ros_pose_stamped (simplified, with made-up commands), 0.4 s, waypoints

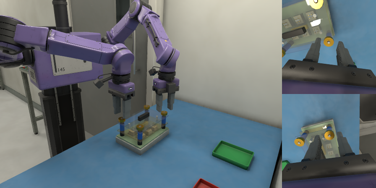R 504 18 134, 0 0 -100, -100 -9 0, 42. L 570 188 129, 0 0 -100, 29 96 0, 42. Base. Camera 1050 -369 457, -70 62 -35, 66 75 1
right_pose: {position: {x: 0.5039, y: 0.0180, z: 0.1337}, orientation: {x: 0.737, y: -0.676, z: -0.001, w: 0.000}}
right_gripper: {position: 0.0418}
left_pose: {position: {x: 0.5697, y: 0.1877, z: 0.1289}, orientation: {x: 0.145, y: 0.989, z: 0.001, w: 0.001}}
left_gripper: {position: 0.0421}
base: {forward: 0.0000, left: 0.0000, turn_left: 0.000}

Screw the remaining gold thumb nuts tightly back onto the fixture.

right_pose: {position: {x: 0.5223, y: -0.0221, z: 0.1904}, orientation: {x: 0.737, y: -0.676, z: 0.000, w: -0.001}}
right_gripper: {position: 0.0818}
left_pose: {position: {x: 0.5546, y: 0.2020, z: 0.1890}, orientation: {x: 0.145, y: 0.989, z: 0.000, w: 0.002}}
left_gripper: {position: 0.0821}
